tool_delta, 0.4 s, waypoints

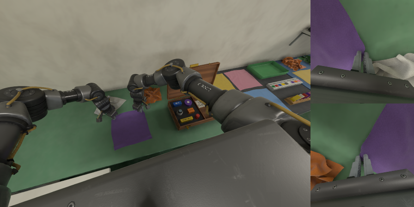R -109 696 414, 0 100 0, -49 0 -87, 9. L -313 696 348, -1 100 0, -88 -1 48, 8. Base. Camera 709, 0 83 57, 100 0 0

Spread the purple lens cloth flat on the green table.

R500502503500500500492 L500498503500501500497 B500500500
